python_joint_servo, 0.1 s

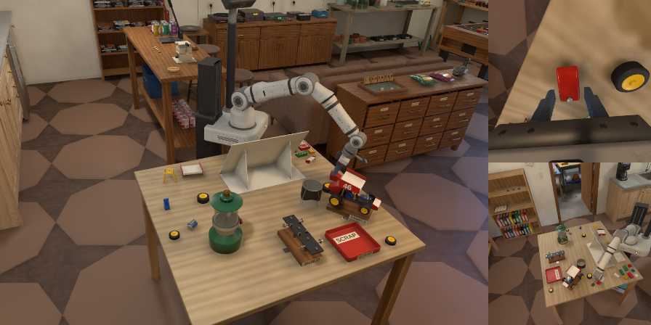R joints 13 59 72 -3 69 -5, 633 -146 52, -34 4 -94, -12 -99 0, 48. Torso joints 533. Base. Camera 664 -1895 1148, -25 81 -54, 95 32 5
arm.servo_j([0.234, 1.033, 1.253, -0.045, 1.202, -0.094])
arm.gripper.move(0.048)
torso.move(0.533)
base.move(0.000, 0.000, 0.000)

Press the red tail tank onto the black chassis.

arm.servo_j([0.234, 1.070, 1.246, -0.045, 1.169, -0.092])
